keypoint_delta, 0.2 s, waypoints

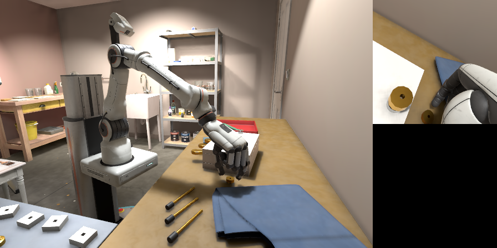R 148 346 672, 0 100 0, 83 0 -56, 23, tips 21 35 177, 22 98 178, 9 62 105, -14 57 94, -30 56 85. Base. Camera 385, 0 24 97, 100 2 0

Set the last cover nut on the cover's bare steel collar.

R501512500503501497496501502t500500500i500499500m500500500r500500500l500500499 B500500500
